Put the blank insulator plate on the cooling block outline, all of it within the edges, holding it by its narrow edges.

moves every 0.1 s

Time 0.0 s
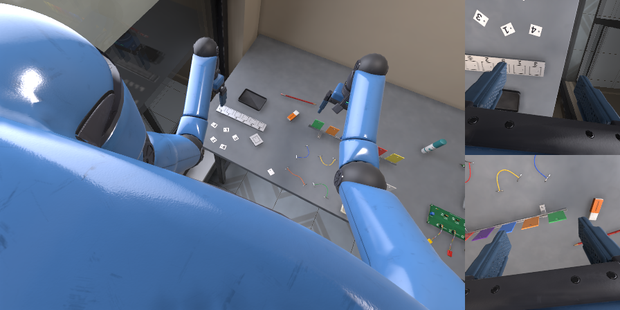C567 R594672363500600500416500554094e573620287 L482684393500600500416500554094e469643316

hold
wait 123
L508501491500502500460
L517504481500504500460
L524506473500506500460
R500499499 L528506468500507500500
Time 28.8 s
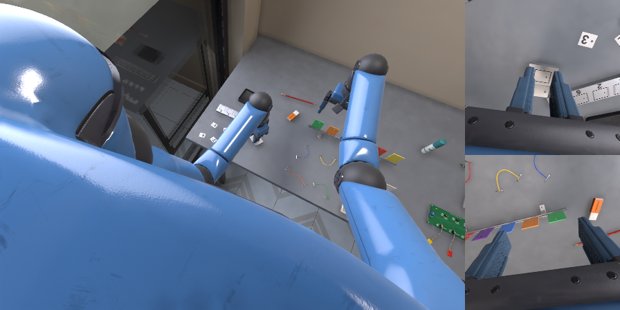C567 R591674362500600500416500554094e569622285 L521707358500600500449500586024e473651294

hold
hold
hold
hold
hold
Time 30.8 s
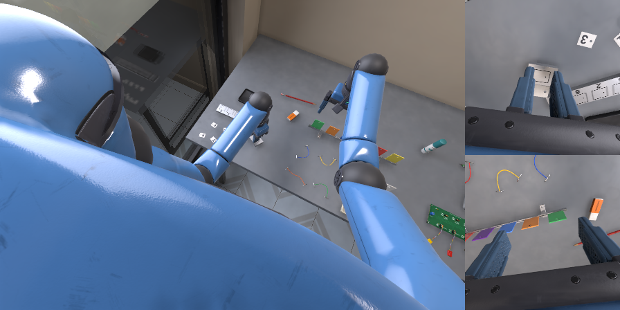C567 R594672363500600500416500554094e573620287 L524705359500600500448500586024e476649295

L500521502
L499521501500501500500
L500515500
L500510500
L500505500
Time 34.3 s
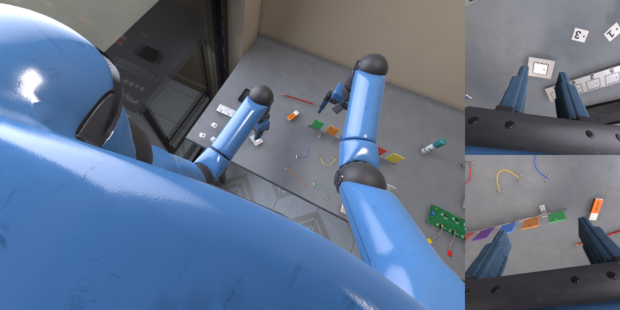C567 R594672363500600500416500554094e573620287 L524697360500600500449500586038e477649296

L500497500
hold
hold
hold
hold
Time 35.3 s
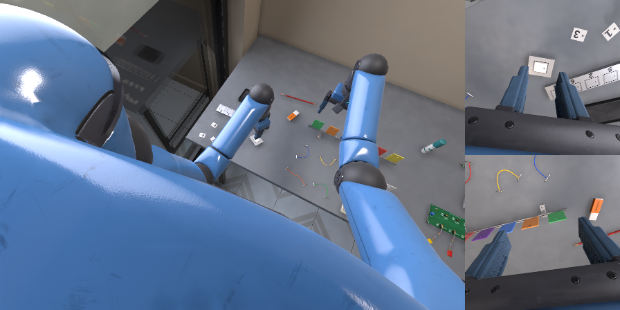C567 R594672363500600500416500554094e573620287 L524696360500600500449500586038e477649296

hold
hold
hold
hold
hold
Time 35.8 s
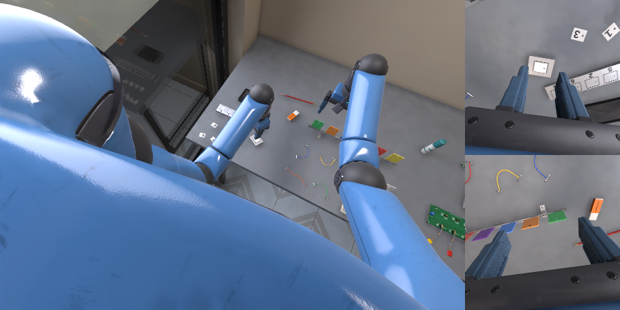C567 R594672363500600500416500554094e573620287 L524696360500600500449500586038e477649296

hold
hold
hold
hold
hold
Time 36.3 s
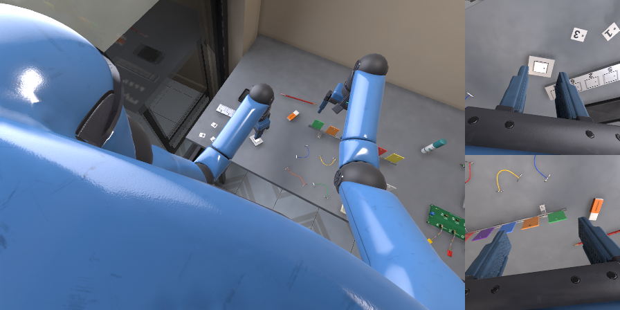C567 R594672363500600500416500554094e573620287 L524696360500600500449500586038e477649296

hold
hold
hold
hold
hold
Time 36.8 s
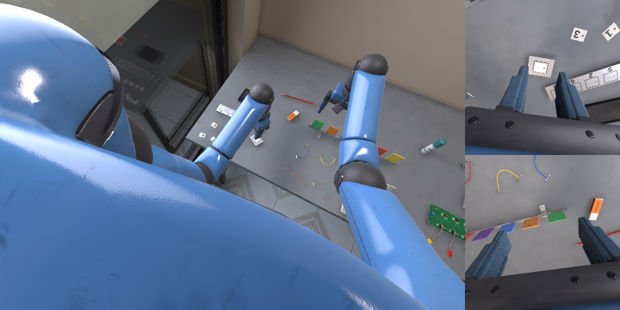C567 R594672363500600500416500554094e573620287 L524696360500600500449500586038e477649296

hold
hold
hold
hold
hold
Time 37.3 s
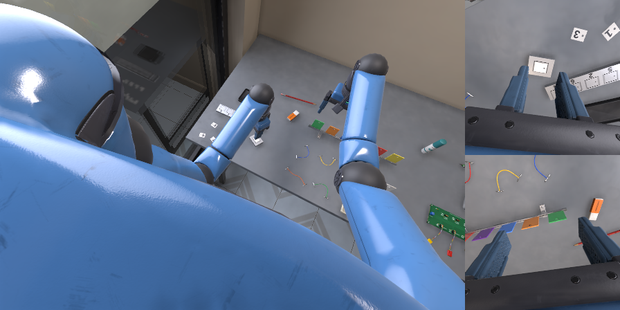C567 R594672363500600500416500554094e573620287 L524696360500600500449500586038e477649296

hold
hold
hold
hold
hold
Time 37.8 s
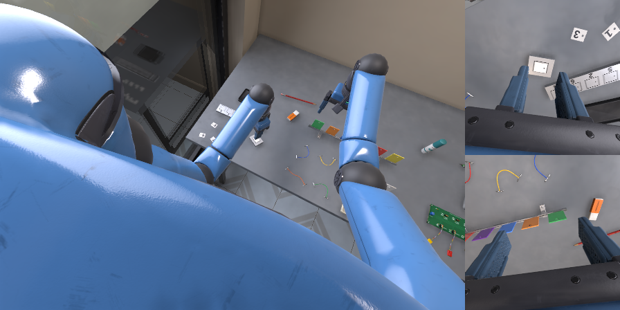C567 R594672363500600500416500554094e573620287 L524696360500600500449500586038e477649296

hold
hold
hold
hold
hold
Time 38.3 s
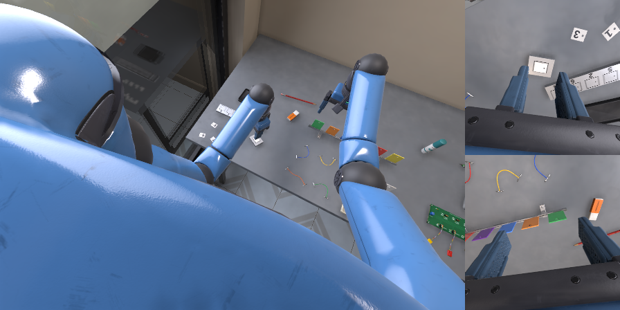C567 R594672363500600500416500554094e573620287 L524696360500600500449500586038e477649296

hold
hold
hold
hold
hold
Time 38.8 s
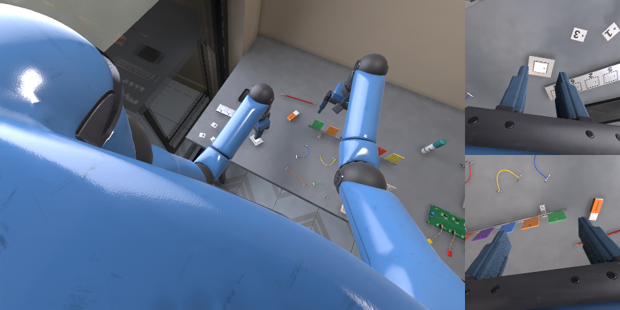C567 R594672363500600500416500554094e573620287 L524696360500600500449500586038e477649296

hold
hold
hold
hold
hold
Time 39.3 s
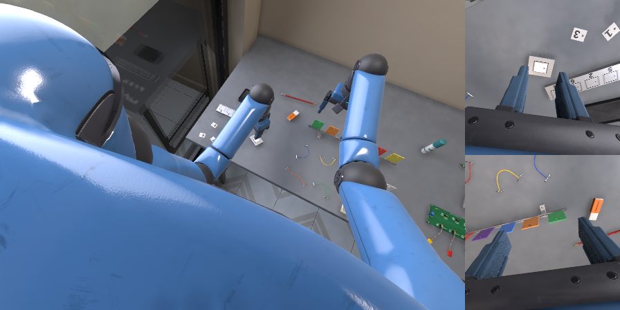C567 R594672363500600500416500554094e573620287 L524696360500600500449500586038e477649296

hold
hold
hold
hold
hold
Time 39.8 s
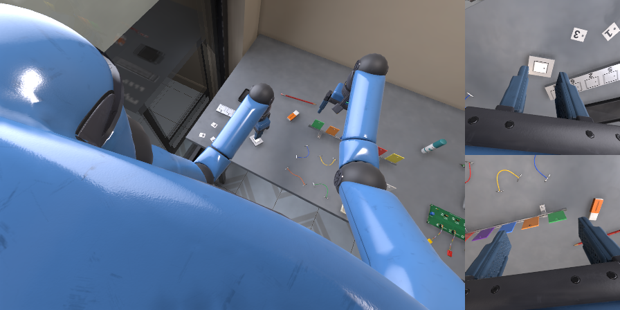C567 R594672363500600500416500554094e573620287 L524696360500600500449500586038e477649296

hold
hold
hold
hold
hold
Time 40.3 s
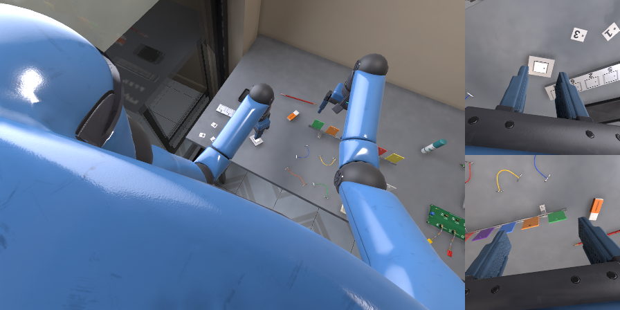C567 R594672363500600500416500554094e573620287 L524696360500600500449500586038e477649296

hold
hold
hold
hold
hold
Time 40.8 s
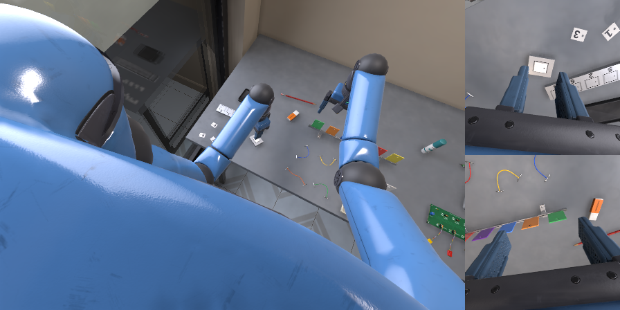C567 R594672363500600500416500554094e573620287 L524696360500600500449500586038e477649296

hold
hold
hold
hold
hold
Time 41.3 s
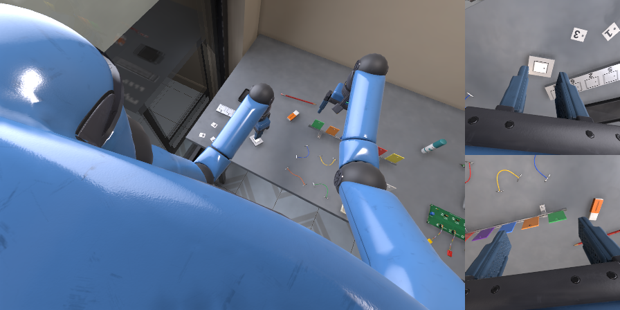C567 R594672363500600500416500554094e573620287 L524696360500600500449500586038e477649296

hold
hold
hold
hold
hold
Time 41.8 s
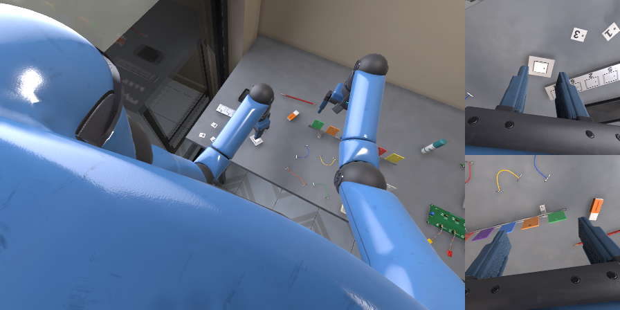C567 R594672363500600500416500554094e573620287 L524696360500600500449500586038e477649296

hold
hold
hold
hold
hold
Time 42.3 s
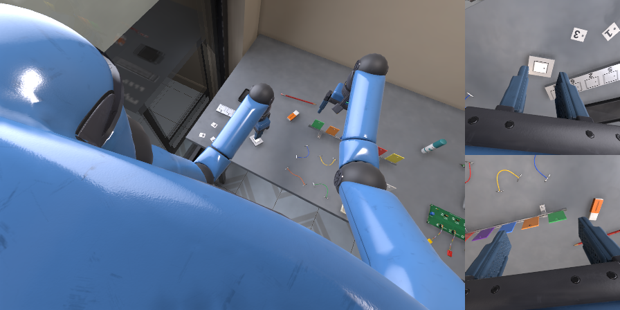C567 R594672363500600500416500554094e573620287 L524696360500600500449500586038e477649296

done
